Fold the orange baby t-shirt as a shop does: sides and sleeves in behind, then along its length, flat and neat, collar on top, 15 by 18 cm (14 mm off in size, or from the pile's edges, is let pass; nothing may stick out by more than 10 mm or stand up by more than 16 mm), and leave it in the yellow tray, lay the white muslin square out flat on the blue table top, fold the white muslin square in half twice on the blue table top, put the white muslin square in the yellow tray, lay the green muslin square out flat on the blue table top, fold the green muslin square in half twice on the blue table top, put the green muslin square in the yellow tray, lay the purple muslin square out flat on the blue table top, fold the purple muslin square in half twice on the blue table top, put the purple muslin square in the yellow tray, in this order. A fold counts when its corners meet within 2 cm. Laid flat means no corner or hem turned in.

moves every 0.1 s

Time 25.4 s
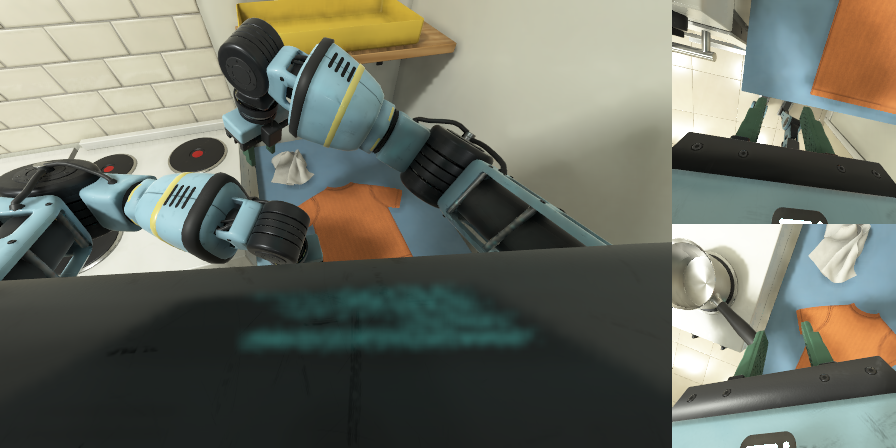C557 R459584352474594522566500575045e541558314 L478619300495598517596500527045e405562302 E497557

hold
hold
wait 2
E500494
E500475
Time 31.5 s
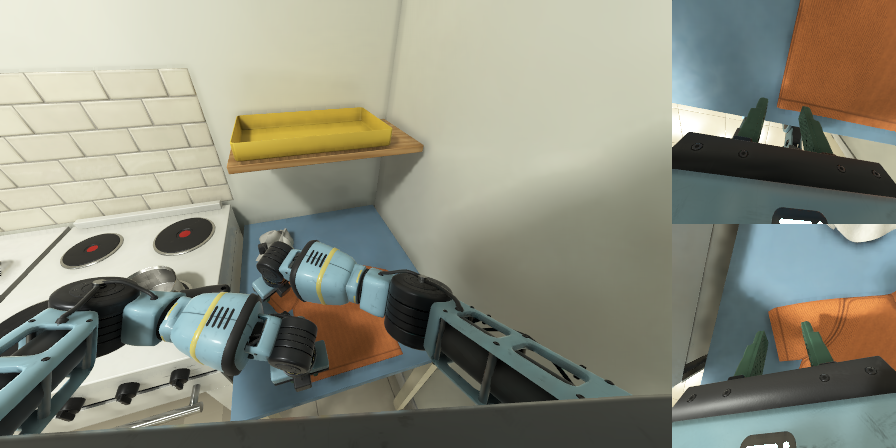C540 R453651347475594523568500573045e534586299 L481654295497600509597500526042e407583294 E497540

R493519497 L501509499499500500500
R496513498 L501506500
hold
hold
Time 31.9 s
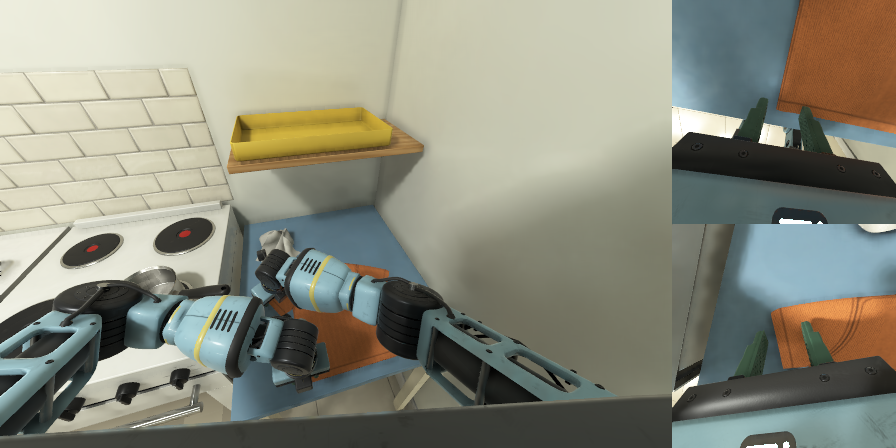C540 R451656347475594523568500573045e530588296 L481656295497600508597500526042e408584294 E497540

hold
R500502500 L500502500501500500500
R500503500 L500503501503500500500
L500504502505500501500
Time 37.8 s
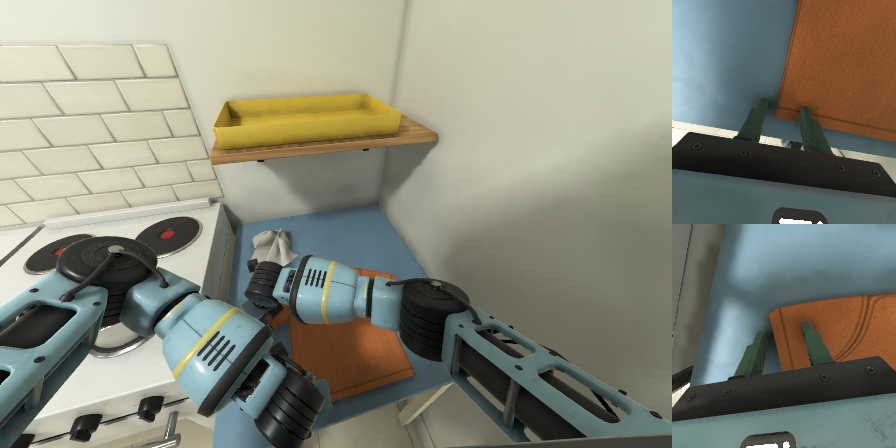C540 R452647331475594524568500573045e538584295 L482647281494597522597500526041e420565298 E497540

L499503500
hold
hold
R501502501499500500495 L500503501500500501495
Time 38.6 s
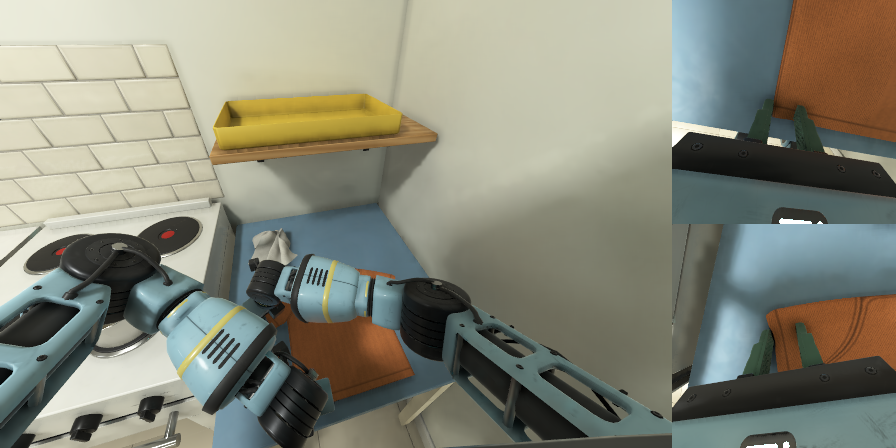C540 R452647331475594523568500573031e539584295 L483647281494597522597500526028e422564299 E497540

R502502502500500500496 L502503501500500501495
R503502503 L502503501500500500500
R503502503499500500496 L501503501500500500497
R503503503 L502503501
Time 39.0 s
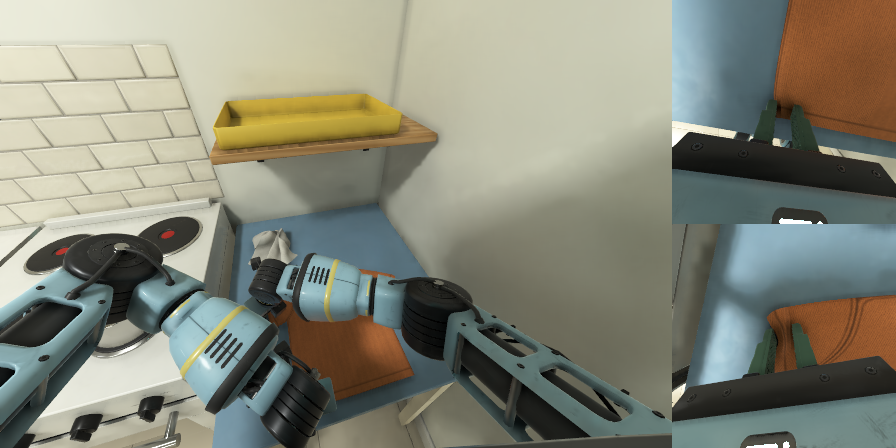C540 R453647332474594523568501573023e539584295 L484647281494597522597500526020e422564299 E497540

R502503503500501500495 L502503501499500501496
R503503503 L502503501
L502503501
R502503502 L502503501500500500500
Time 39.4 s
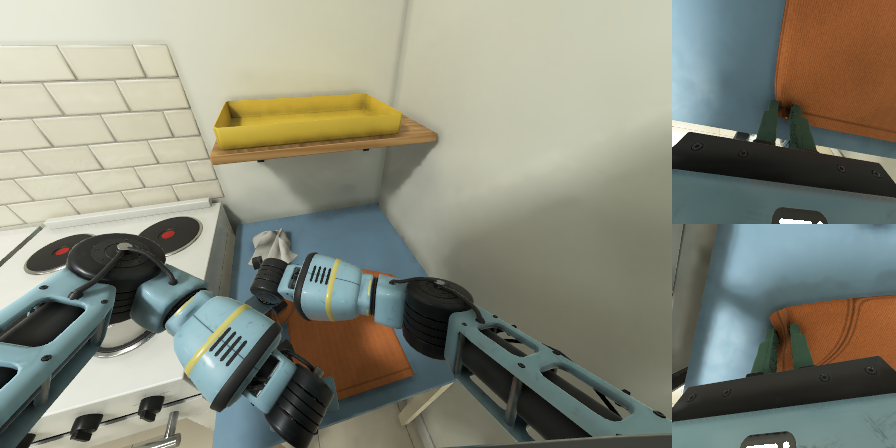C540 R454647333474594524568500573017e540584295 L485647282494597522597501526016e423564299 E497540

hold
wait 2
R502503502500500499496 L501503500500500500496
R503503502500500499491 L501503501500500500492
R503502502 L502503501
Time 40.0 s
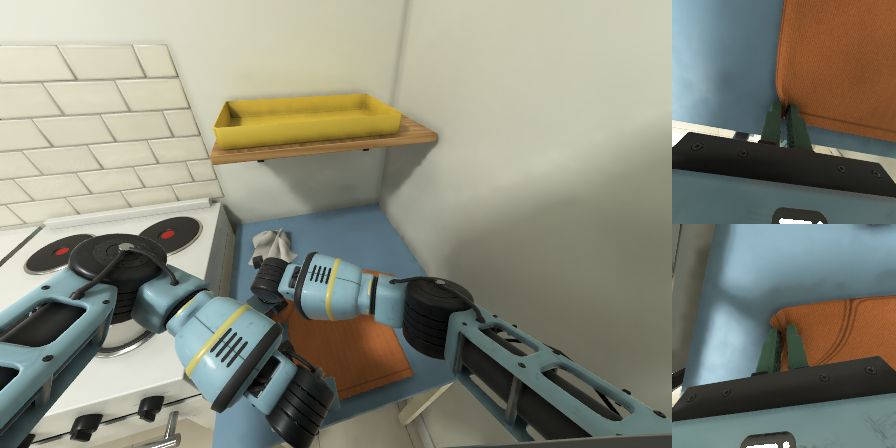C540 R454647333475594524568500573007e540584295 L485647282494597522597500526006e424565299 E497540

R501502501499500500497 L501503501499500500497
R502502502 L501502501
R502502502 L501502501
R502502502 L502502501
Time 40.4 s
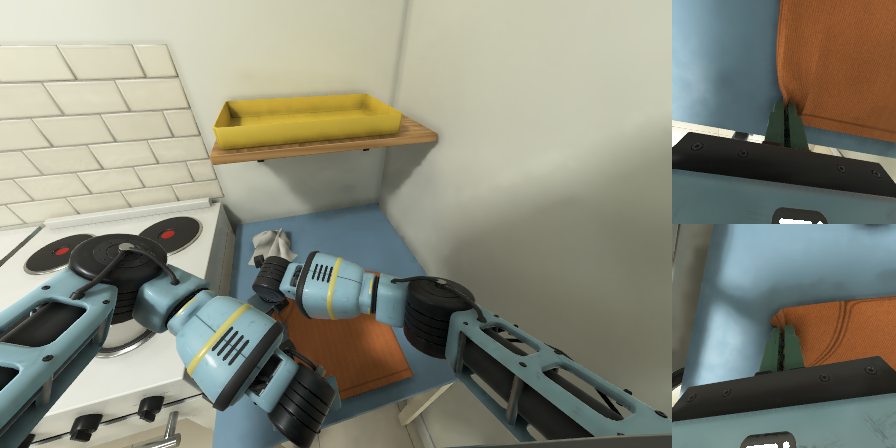C540 R455647334475594523568500573004e540584296 L486647282494597522597500526004e424565299 E497540

R502502502 L502502501
R502502502500500500490
hold
hold
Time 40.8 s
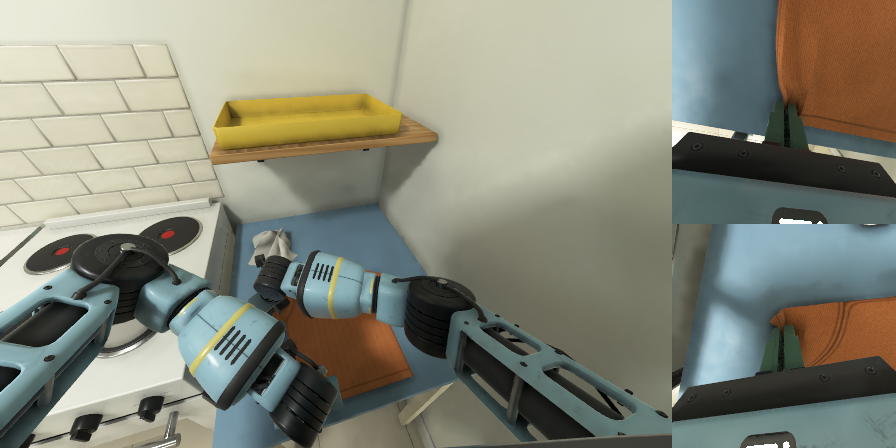C540 R455647334474594523568501573004e541584296 L486647282494597522597500526004e424565299 E497540

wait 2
R502499501 L500501500
R502496501500501500500 L501500500
R502493501500502500500 L501499501500500501500
R502491501500502500500 L501498501
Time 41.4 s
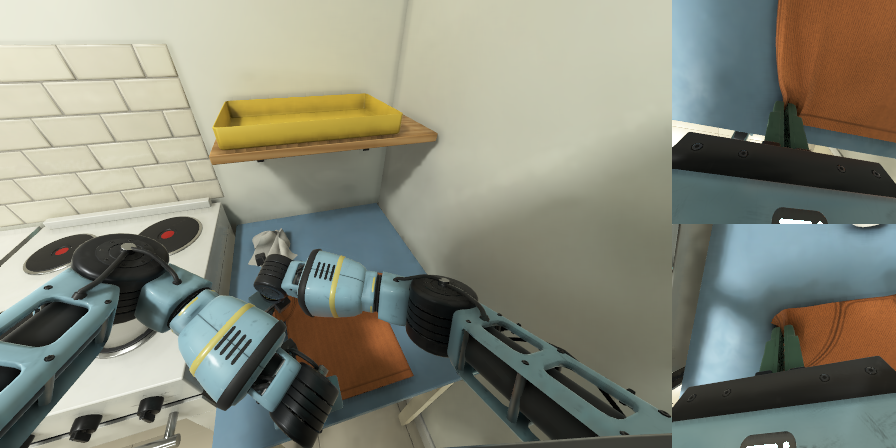C540 R456645334475594524569500572004e541584296 L486647282494597522597501526004e425565299 E497540

R504490501500502500500 L501497500499500501500
R505490501500503500500 L501496500499500502500
R506489501500504500500 L502496500499500502500
R506489502499505500500 L502496501498500502500
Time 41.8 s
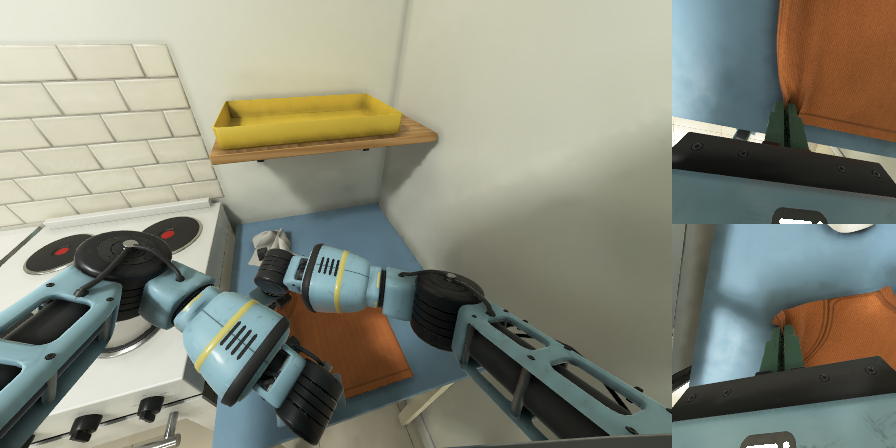C540 R458641335476594525572500569004e544582297 L487645282491597521597503526004e426564299 E497540

R508489503499506500500e506493505 L502496500498500503500
R509489503499506500500 L503496500498500503500
R512490503499508500500 L504496501498499503500
R514490503498509500500 L504496501497499504500
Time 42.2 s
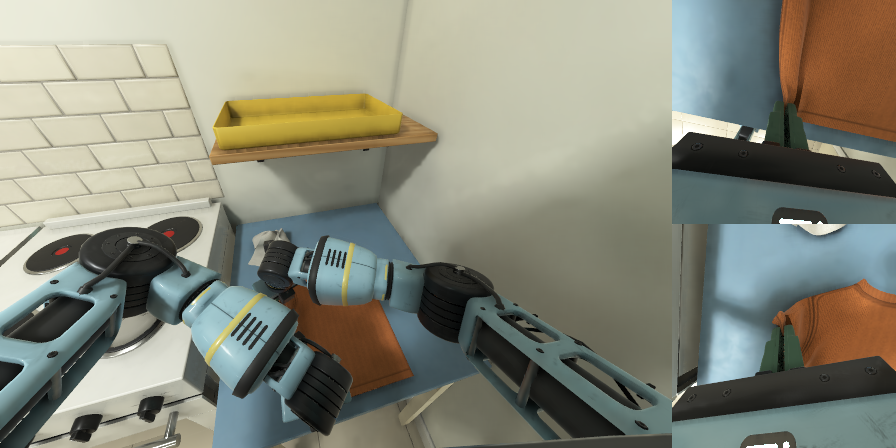C540 R462636336478594526579501562004e547580299 L488643282487598518596508526004e429562300 E497540

R515490504498510501500 L504496501497500505500
R516491505497511501500 L505496501497500505500e513494502
R517494504497510501500 L505497501497500504500
R517495504497510501500 L505497501498500504500
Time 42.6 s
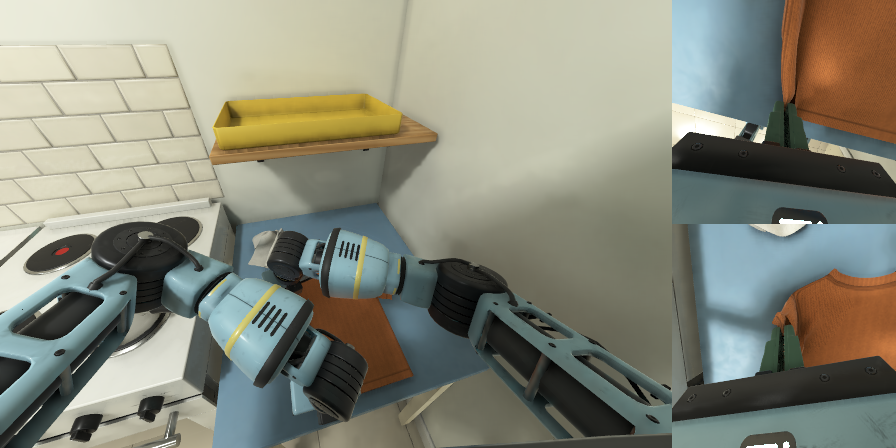C540 R468632338481595526587504549004e552579301 L490642283481597513595516526003e434561301 E497540

R516497504497510501500 L505498501498500505500
R515497504496509501500 L505498501499500505500
R514498503496508502500 L504499501499500504500
R513498503497507502500 L503499501499500503500
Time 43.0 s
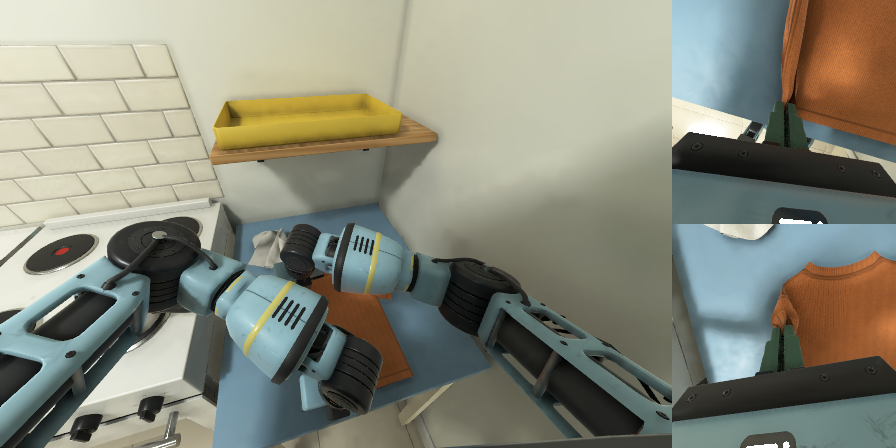C540 R475631339482596523593509537004e557580301 L492641283474596511594522525003e439561301 E497540

R512499503497507501500 L503500501499500503500
R510499503497506501500 L503500500499500503500
R509500503497505501500 L503500500499500503500
R507501502498504501500 L502500501500500502500
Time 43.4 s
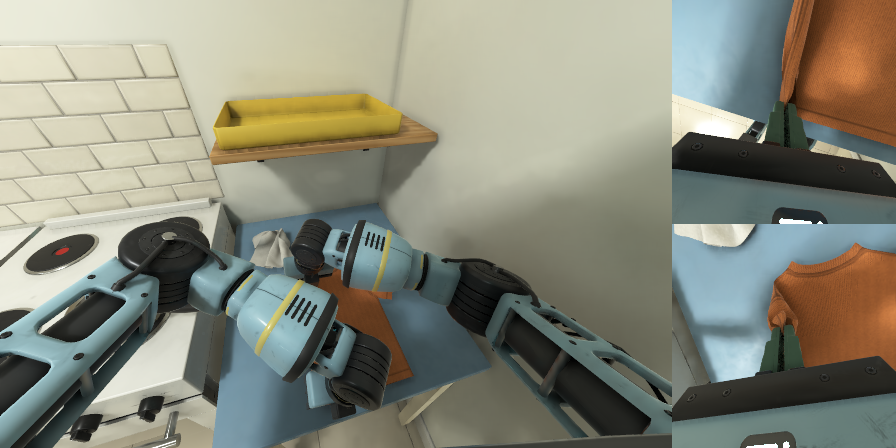C540 R480630341482596521595512528004e561581301 L493641283470595510593527525003e442561301 E497540

R504501501 L501500501500500501500
hold
R500500500500501500500
hold
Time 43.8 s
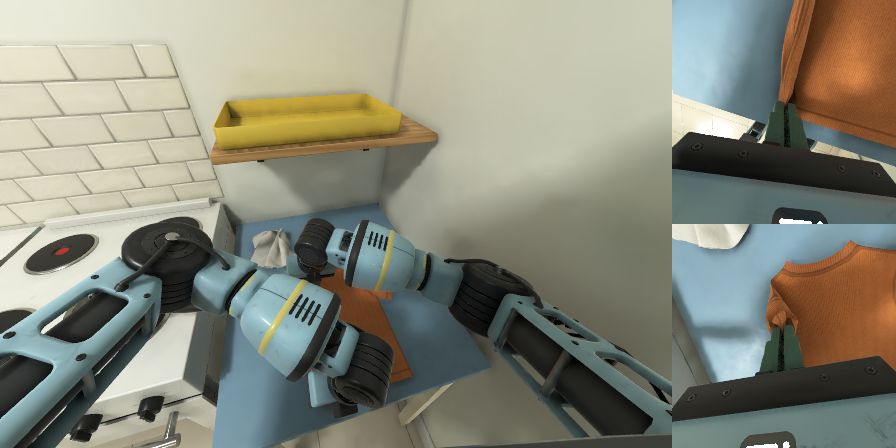C540 R481630341482596520596512526004e562581301 L494640284469595510593528525003e443561301 E497540

hold
hold
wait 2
Re499506498
Re496515493
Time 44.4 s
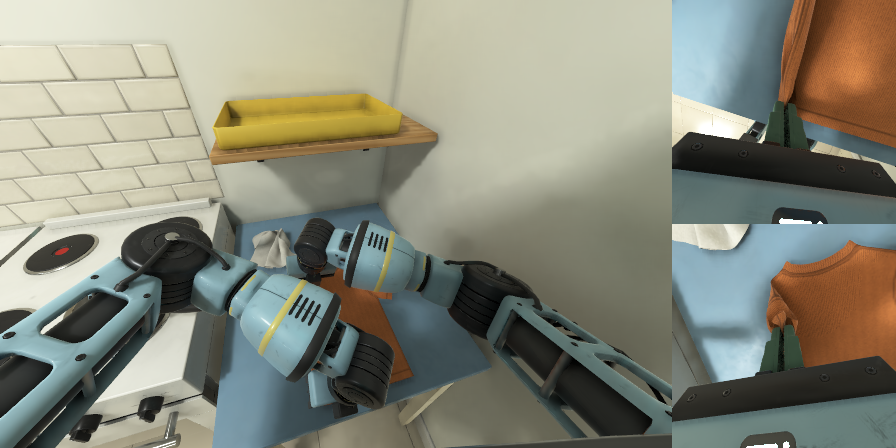C540 R481630341482596520596512525004e561582300 L494640284469595510593528525003e443561300 E497540

Re494521489
R500500500500500500500e492521488
R500501499e491520488
Re493514491
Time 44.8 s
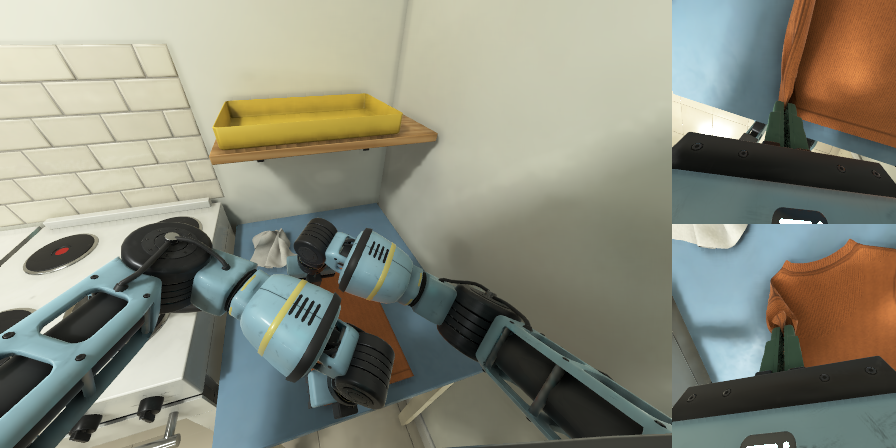C540 R481630341482596520596513526004e558590295 L494640284469595510593528525003e443561300 E497540

hold
hold
hold
hold
R504501501498502501500 L501500500500500501500
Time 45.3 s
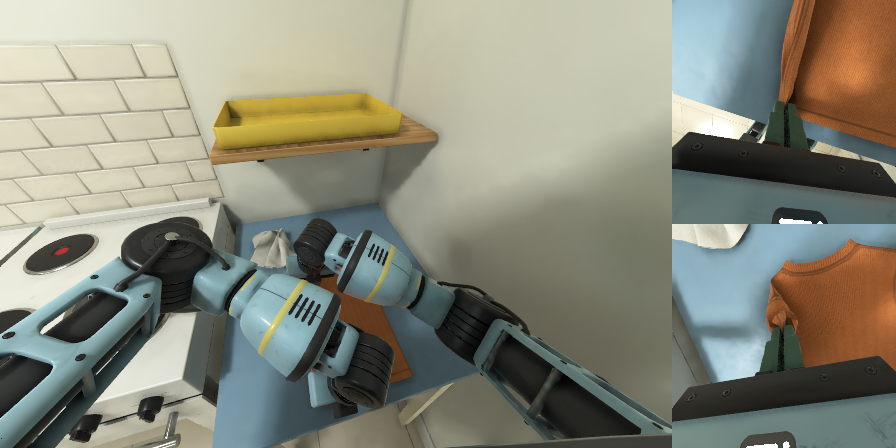C540 R481630341482596520596512526004e558592294 L494640284469595510593528525003e443561300 E497540

R508501502496504501500 L503500500499500503500
R512502503494505502500 L504500500499500504500
R513502503494505502500 L504500501499500504500
R514503503493506502500 L504501501499500504500
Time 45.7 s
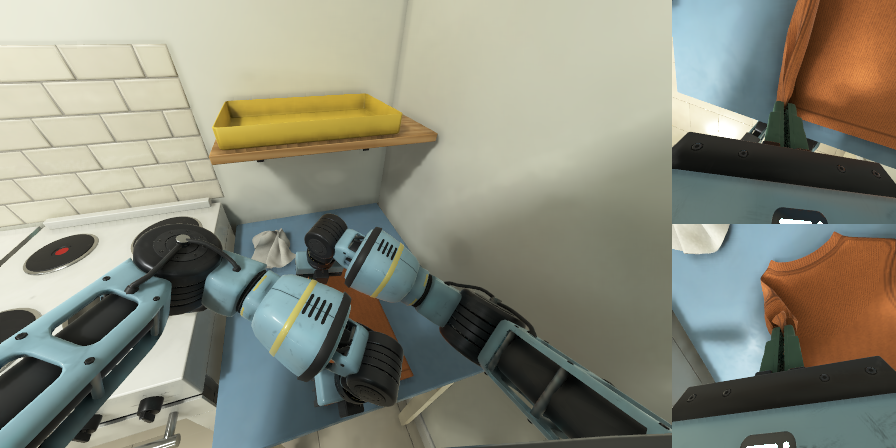C540 R485631342481597515597516518004e560592294 L495640284465593509591532525003e446561300 E497540

R514504504492507503500 L504501501499500504500
R515505504492507503500 L504501501499500505500
R515506504492507503500 L504501501499500505500
R514507504492507504500 L504502501499500505500
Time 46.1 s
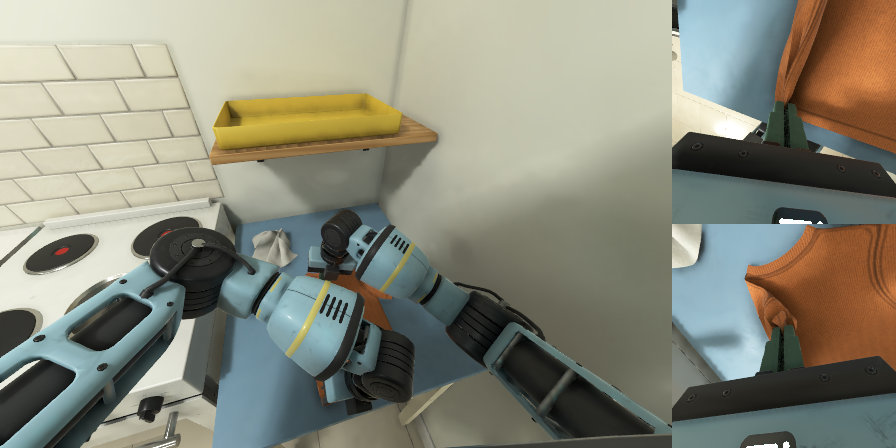C540 R492633344477597504597523505004e563593294 L497641284458590507589540524003e451562299 E497540

R513508503492507505500 L504502501498500506500
R512509503492506505500 L503503500498500506500
R510510502493505504500 L503503501499500505500
R508510502494504504500 L502503501499500503500
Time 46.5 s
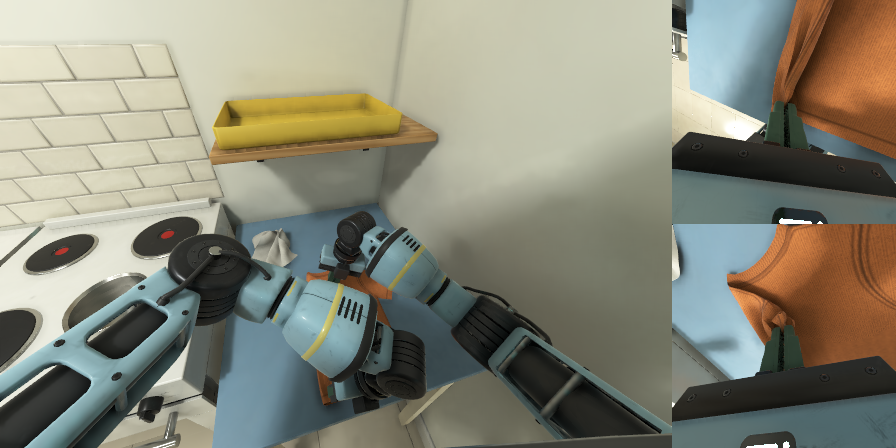C540 R496637345471596496596529495004e565595292 L498642285451587505585547523003e456564298 E497540

R506510502495503503500 L502503500499500503500
R505510501496503503500 L501504500499500503500
R504510501497502503500 L501504500
R504509501497502502500 L501503500500500502500
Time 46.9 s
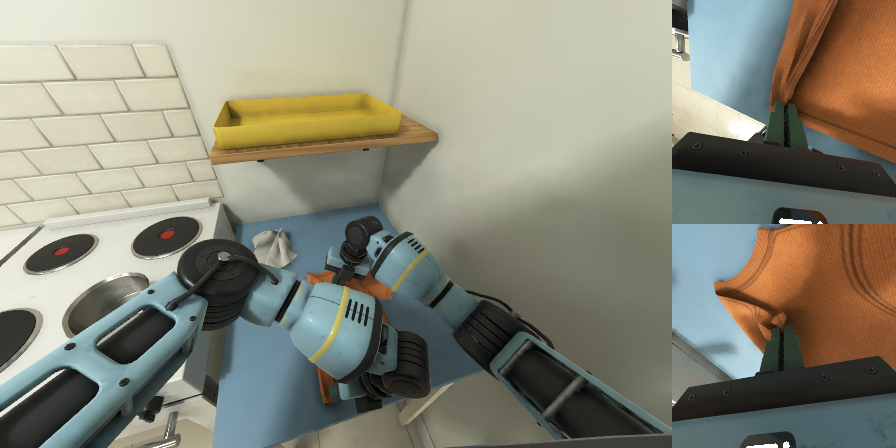C540 R499641346466594491594533489004e566597291 L499644285448585504583550523003e459566297 E497540

R502508501498501501500 L501502500
R501507500499501501500 L500502500
R500506500499501501500 L500502501500500501500
L500502501
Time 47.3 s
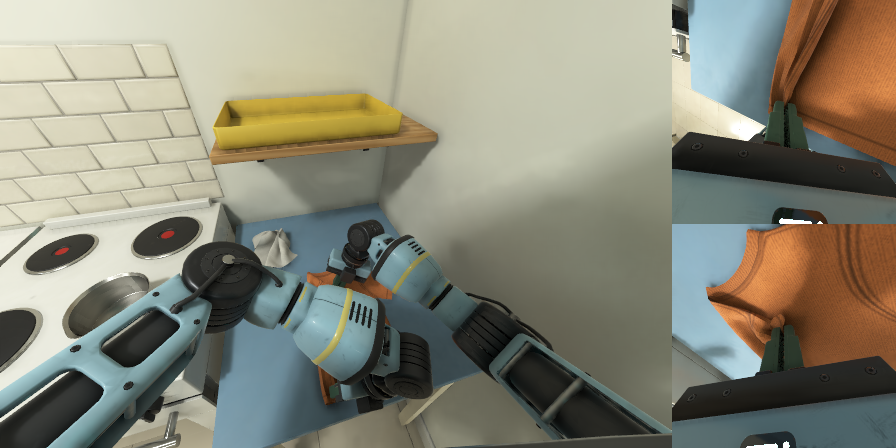C540 R499644346464593489593534487004e566598291 L499644285446584504582552523003e460566296 E497540

L500501500
hold
hold
R500500500501498500500 L501500500
R499500500501495500500 L503500500
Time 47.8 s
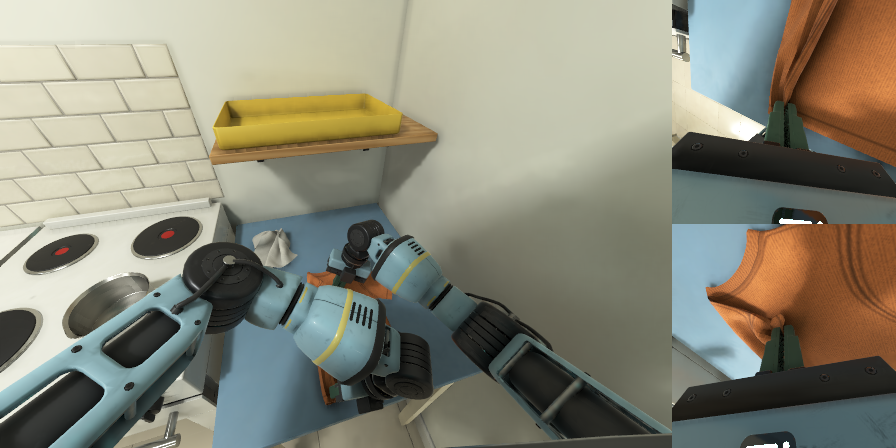C540 R499644346465593490593534488004e566598291 L499645285446584504582552523003e460567296 E497540

R498499501502493500500 L504500501
R497498501502492500500 L504499501
R497498500503492500500 L504499501
R497499500503492500500 L505500501
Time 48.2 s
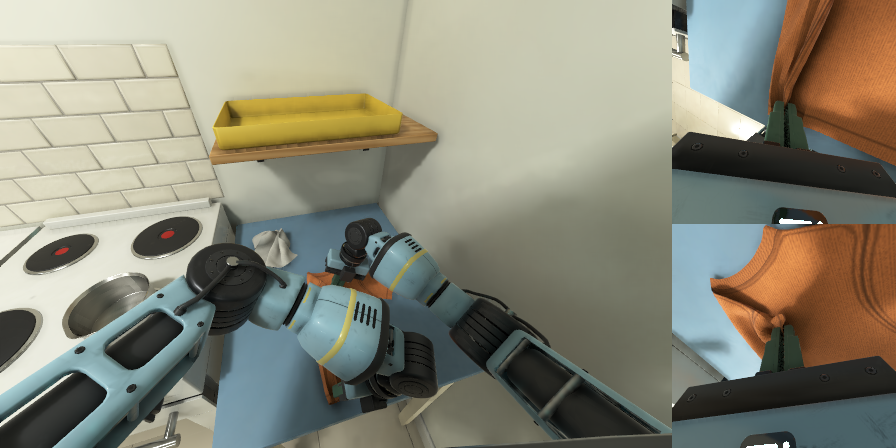C540 R498643346466593489594534498004e565596292 L501644285446584504582552523003e462567296 E497540

R498499500502493500500 L504500500
R498499500501495501500 L503500500e504497500
R499499500501497501500
hold
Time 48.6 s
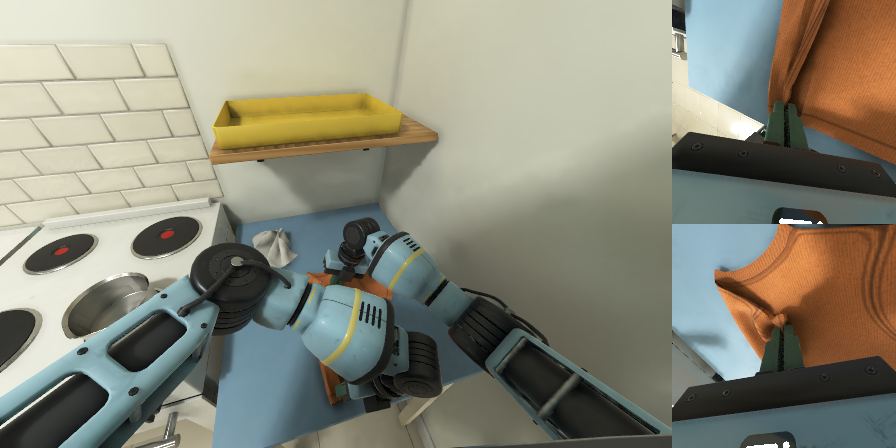C540 R498643346466593488593535508004e564596292 L502644285446584504582552523003e463566295 E497540

hold
hold
R500500500500500500510 L501499501500500500510
R501500500500500500508 L501499501500500500506
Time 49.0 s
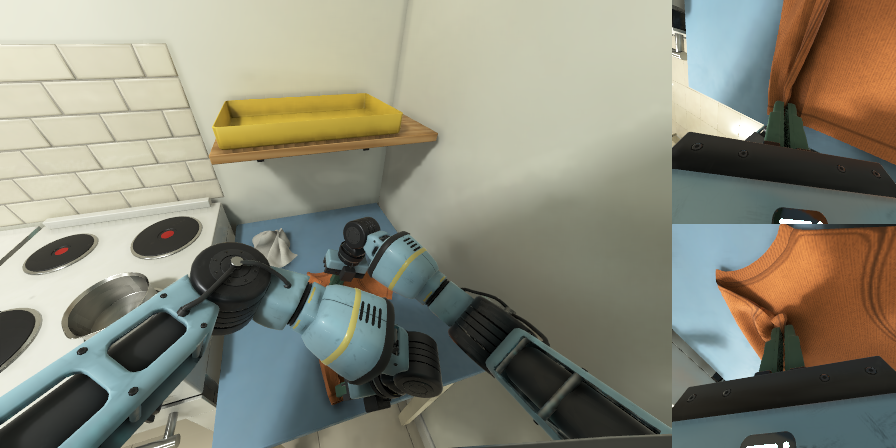C540 R498643346466593488593535508011e564596292 L502644285446584504582552523006e463566295 E497540

R503499501 L502499500
R503499501500500500508 L502499500500500500507
R503498501 L503498501
R504498500500500500516 L503498501500500500509
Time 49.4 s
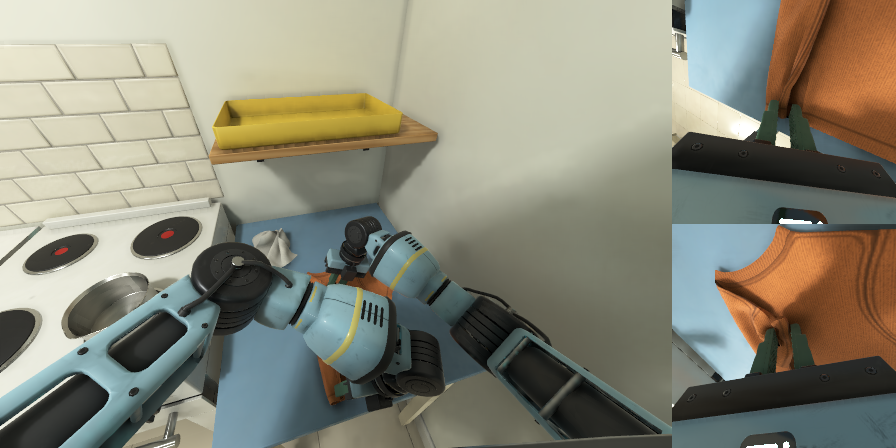C540 R499642346466593488593535508020e565595292 L503643286446584504582552523016e464566295 E497540

R505498500 L502498501
R504498501500500500507 L502498500500500500505
R504498501 L502498501
R503498501500500500505 L502498501500500500504
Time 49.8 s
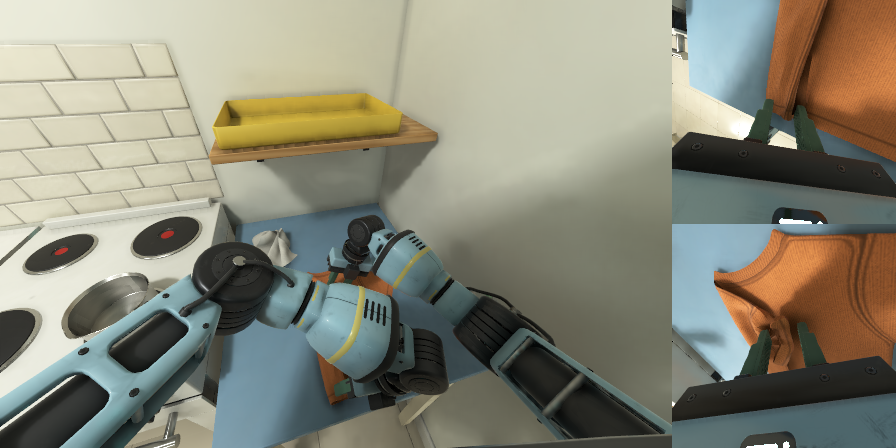C540 R500641346466593489593535508035e567595292 L504643286446584504582552523028e465565295 E497540

R503499500 L502499500
R502499500 L502499500
hold
hold
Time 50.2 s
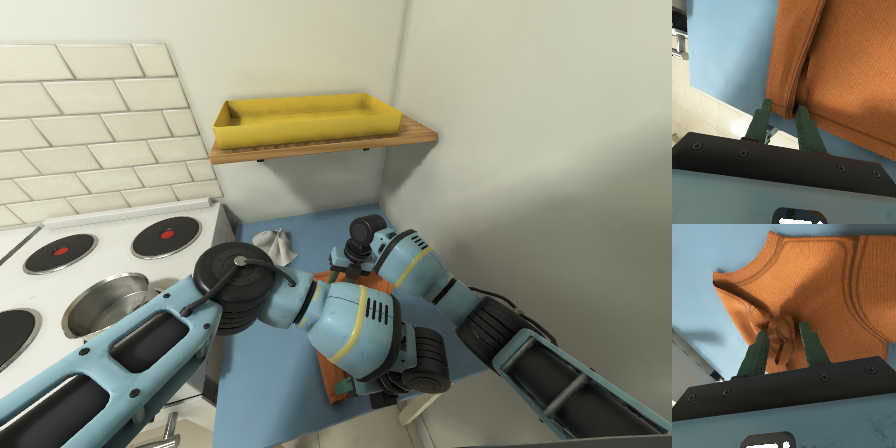C540 R501641346466593489593535508040e567595292 L505642286446584504582552523032e465565295 E497540

R500500500
hold
hold
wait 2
R503499501500500499500 L501498500501501499500
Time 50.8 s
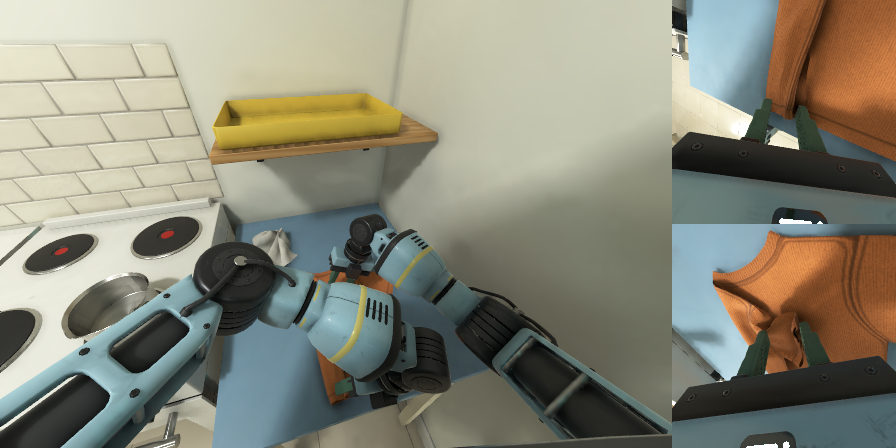C540 R501641346466593488593535508040e567595292 L505642286446584504583552523032e465565295 E497540

R507498501500500498500 L502496500502501497500
R510495501500500497500 L503493500502501496500
R510493502500500497500 L503490500503501496500
R510489502501500496500 L503487500503501495500
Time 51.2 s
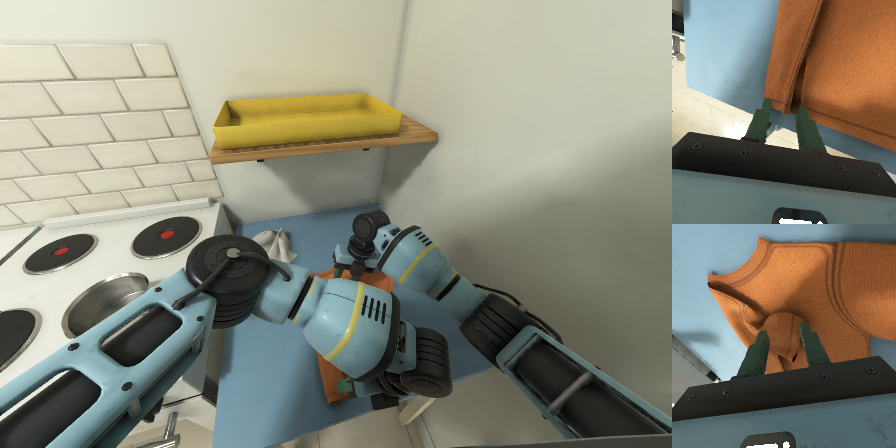C540 R505638347470595489595531508040e569594293 L506638286451587508586546523032e464563296 E497540

R510486502501500496500 L503485499503501494500
R509482502500501496500 L502482499503502494500
R508477503500502496503 L502478499504503494504
R508472503500503496500 L502476499504503494500
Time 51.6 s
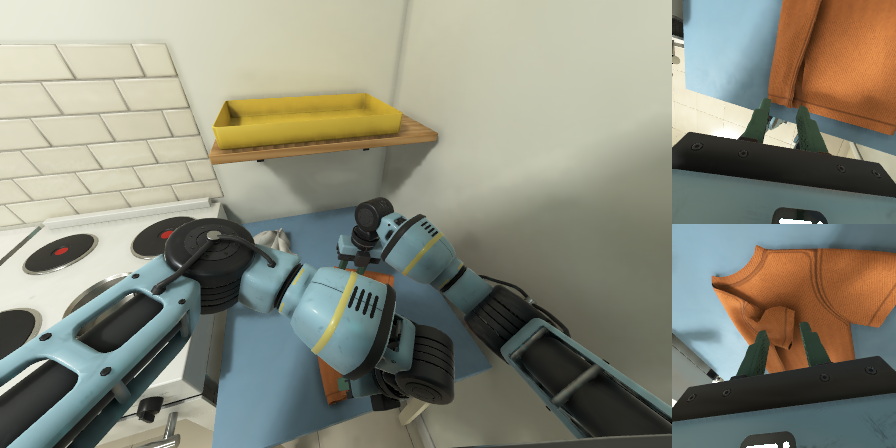C540 R509631348475596490596525507041e571591295 L507631285459590514590538522034e460557298 E497540

R507470502500503496500e503484508 L502475499503504494504e491480504
R506470501500503496500 L501475499502504495500
R504470501500503496500 L501476499502503495500
R502475501499503497500e502484508 L500481499502503496500
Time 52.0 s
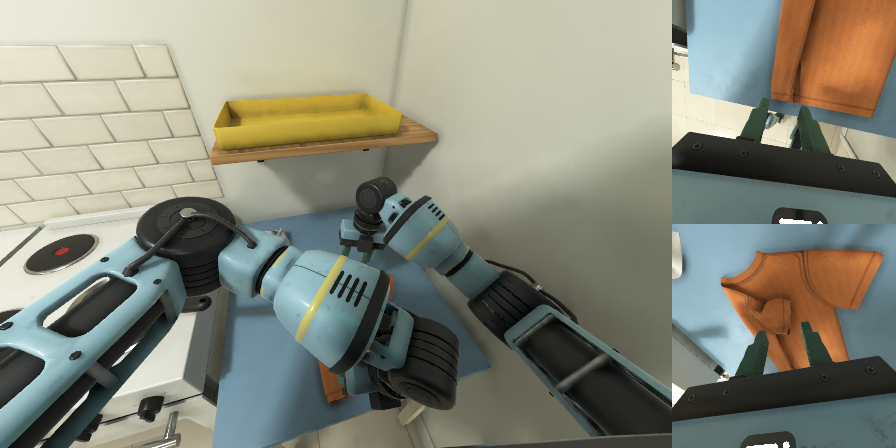C540 R512617349481598491598519502043e572585298 L508620285469593520594528518038e456550300 E497540

R501478501500502498500e504482509 L500484499501503497500
R501488500e504489505 L500490500
R500496500 L500497500500500500500
hold
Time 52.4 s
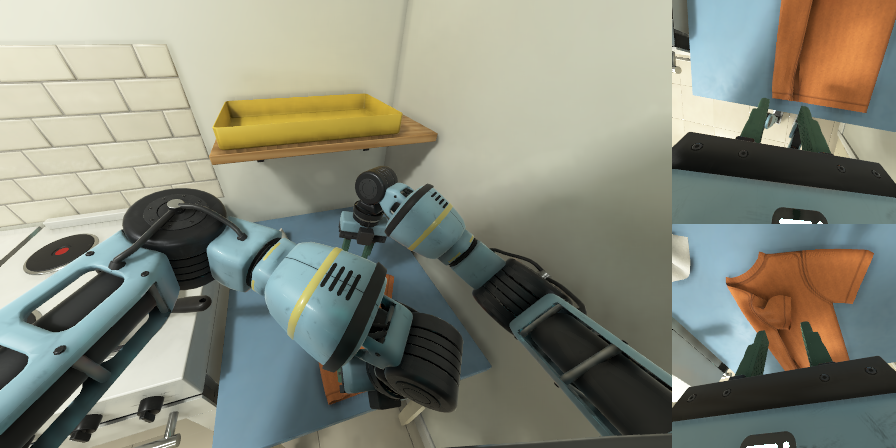C540 R512613349482598492598518500043e573580300 L508617285471593521595526517038e454547300 E497540

hold
R496502499501499498494 L498500501500499498497
R491505499503498497485 L496500502499498495493
R486508499505496496500 L494502503498497493500
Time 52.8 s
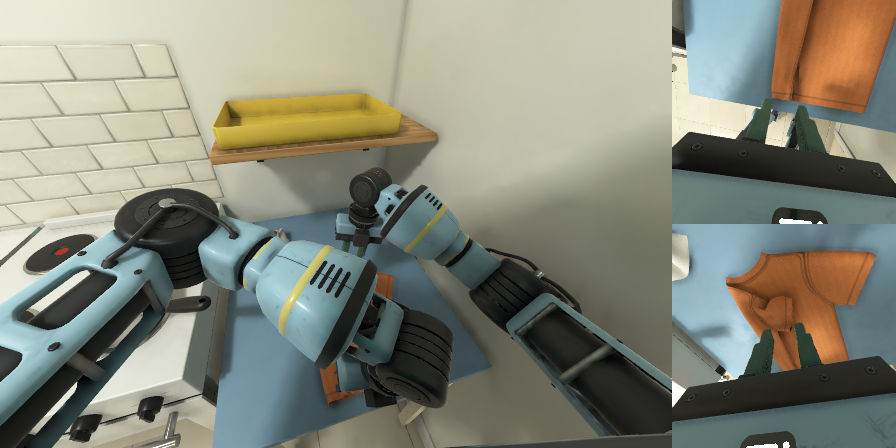C540 R510614349485599493599516502029e572580300 L507617285473594520596523518031e451547301 E497540

R484510499505495496489 L493503503498497492494
R484511499506495495500 L493504503498497491500
R483512499506495495491 L493505504498497491493
R483514499506495495500 L492506505498497491500
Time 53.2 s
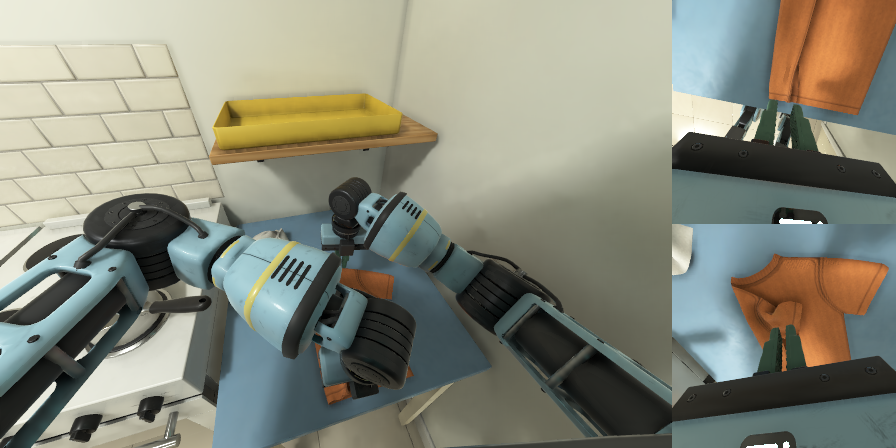C540 R502619348493600502599507511007e566581301 L503619287486598516597510522018e441550302 E497540

R483516499506495495493 L492507505498497492494
R485518499505496496500 L492509505499497493500
R487519498504497497500 L492511506499498494496
R491520498 L492513506
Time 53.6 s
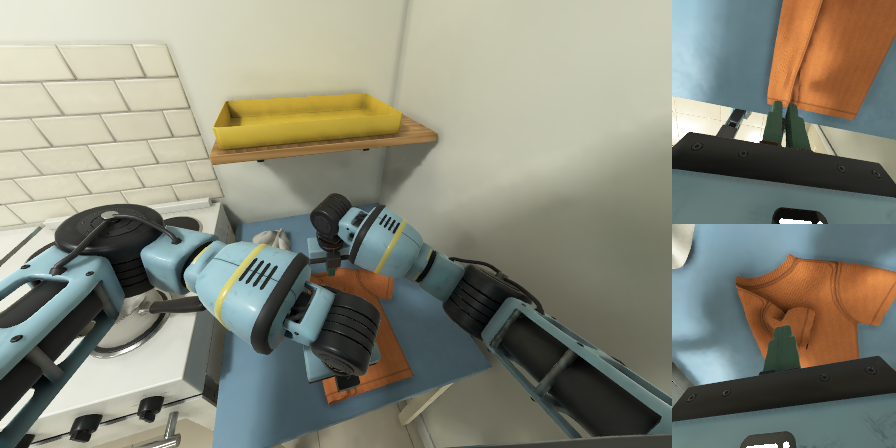C540 R496627348498600508599501517000e560583300 L500623289495599514597501525007e431553301 E497540

R493520498501499499500 L493515506499499499500e490505499
R495522499 L494520506
R496523499 L494523507500500500493
R497522499 L495524506
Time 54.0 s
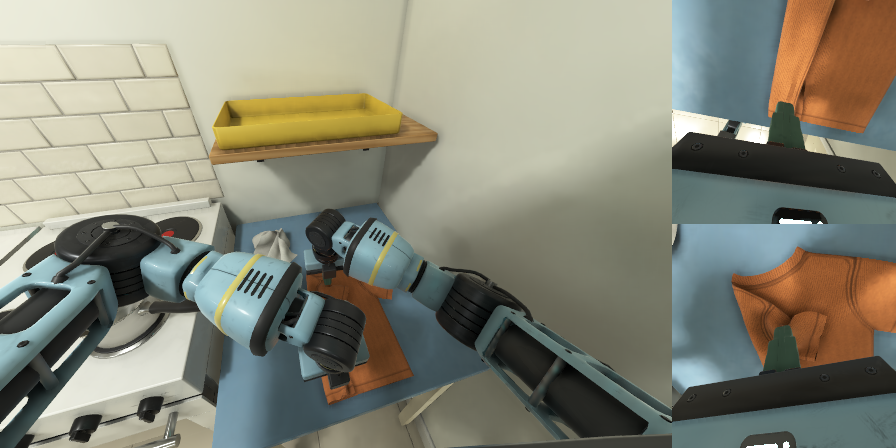C540 R494636347499600508598500517000e557586298 L497631292496599513597501526000e427557300 E497540

R499519500 L496521504
R501516500 L498517503
R502513500 L499512502
R504511500 L500508502
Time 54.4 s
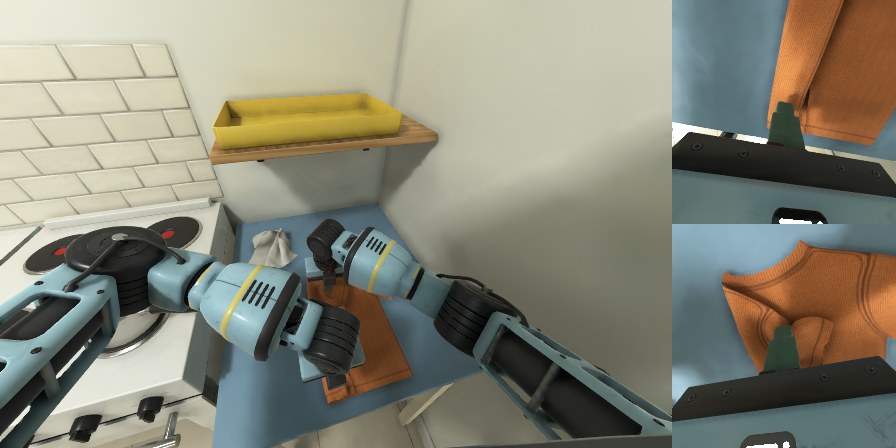C540 R494643347498600508598500517000e557589296 L497638293496599513597501526000e427562300 E497540

R506509500 L500507501
R506507501 L500505501
R505505501 L500503501
hold
